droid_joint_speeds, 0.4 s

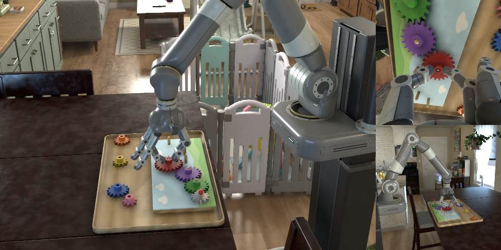R joints -1 22 -7 119 -7 44 -18, 542 -38 62, 0 0 -100, 100 -3 0, 18, tips 0 -22 175, 30 103 174, 0 19 177, -30 104 173. Torso joints 810. Base. Camera 815 1259 845, -22 -86 -45, -97 26 -1

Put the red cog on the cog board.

[0.01, 0.03, 0.00, 0.00, 0.02, -0.04, 0.00, 0.98, 0.000, 0.000, 0.000, 0.000, 0.000, 0.000, 0.000, 0.000, 0.000, 0.000, 0.000, 0.000, 0.000, 0.000, 0.000, 0.000]
